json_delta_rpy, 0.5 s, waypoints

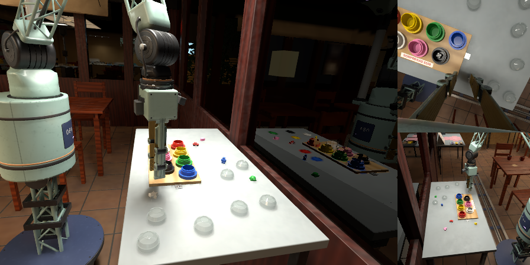R 517 -469 71, 1 1 -100, 21 -98 -1, 44. Base. Camera 482 -1079 385, 24 92 -31, 97 -23 7

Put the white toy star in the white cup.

{"arm": {"position": {"x": -12.0, "y": -34.4, "z": -22.4}, "rotation": {"roll": -0.8, "pitch": 0.1, "yaw": 4.3}}, "base": {"forward": 0.0, "left": -0.4, "turn_left": 0.0}}
